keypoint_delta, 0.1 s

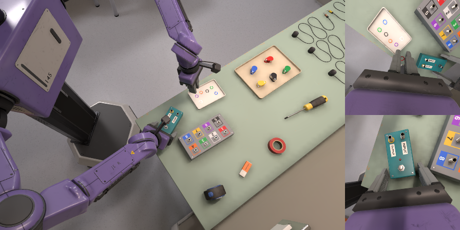R -39 799 246, 29 82 50, 87 0 -49, 78. L 76 715 391, 19 98 -10, -44 -1 -90, 15. Camera 820, -1 93 36, 100 1 0

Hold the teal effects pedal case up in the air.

R500500500535500480465500520 L500500500502500504498500496
